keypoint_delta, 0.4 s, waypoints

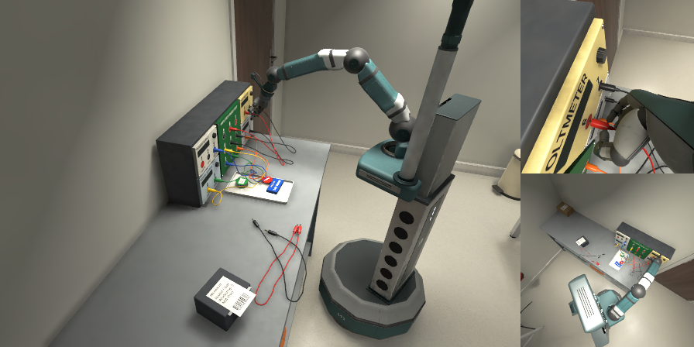R -49 680 1439, -67 67 -33, 31 65 70, 9, tips 17 30 106, 18 64 108, 6 43 72. Base. Camera 857, 0 58 81, 100 0 0

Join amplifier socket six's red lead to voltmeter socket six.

R511501497502502503499496496t500500500i500500500m500500501 B500500500
